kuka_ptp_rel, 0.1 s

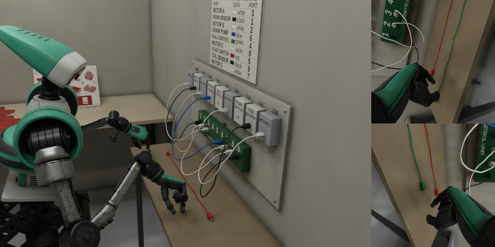R joints 17 31 -28 129 -8 -96 1, 452 -231 813, 8 -61 -79, 95 29 -13, 11, tips 14 28 124, 16 66 126, 6 43 74, -10 40 66, -22 39 59. L joints -10 37 10 136 22 -67 -15, 444 324 823, 27 41 -87, -88 47 -5, 11, tips 15 -29 124, 15 -66 125, 6 -44 74, -10 -40 66, -21 -39 59. Torso joints 207. Base. Camera 143 -1232 1522, 30 89 -34, 95 -32 1

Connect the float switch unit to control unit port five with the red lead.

R: PTP_REL {A1 2.02, A2 -1.71, A3 -1.33, A4 -3.12, A5 -2.97, A6 -0.48, A7 1.33}
R: GRIP(11.4)
L: PTP_REL {A1 3.93, A2 -1.71, A3 -4.11, A4 -2.41, A5 -6.74, A6 -1.92, A7 2.59}
L: GRIP(11.2)
